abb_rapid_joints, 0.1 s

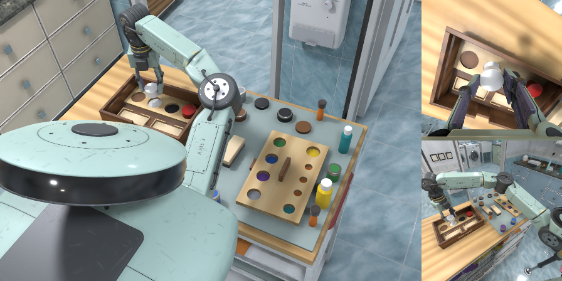R joints -2 110 -90 71 -71 97 48, 695 378 92, 0 0 -100, 43 -90 0, 46. Torso joints 619. Base. Camera -87 -342 997, 55 36 -75, 48 -88 -8
MoveAbsJ [-1.8,110.3,-89.6,70.5,-70.9,96.8,47.9], vmax, fine, tool0;
g_MoveTo 46.3;
Set_torso [618.9];
Set_base [0.0,0.0,0.0];

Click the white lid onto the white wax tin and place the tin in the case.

MoveAbsJ [-1.2,108.8,-90.5,72.5,-71.9,94.9,48.7], vmax, fine, tool0;
g_MoveTo 36.6;
Set_base [-0.1,-0.1,0.0];
